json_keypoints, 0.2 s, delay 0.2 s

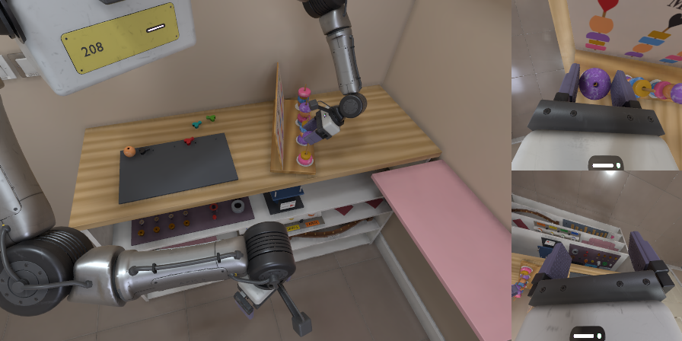R 506 -43 1082, 0 0 -100, 0 -100 0, 94. L 220 460 998, -49 -45 -74, -68 74 0, 51. Base. Camera 630 -195 1679, -46 45 -76, 69 73 1
{"right": {"points": [506.3, -42.5, 1201.6, 506.3, 14.5, 1081.5, 506.4, -99.5, 1081.6]}, "left": {"points": [279.7, 514.5, 1087.4, 196.3, 486.3, 998.4, 244.4, 433.9, 998.4]}, "base": [0.0, 0.0, 0.000]}

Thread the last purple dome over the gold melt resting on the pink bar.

{"right": {"points": [506.3, -42.7, 1201.4, 506.3, 14.3, 1081.4, 506.4, -99.7, 1081.4]}, "left": {"points": [279.7, 514.1, 1023.3, 197.4, 485.1, 934.1, 243.5, 434.8, 934.0]}, "base": [-0.1, -0.1, 0.000]}
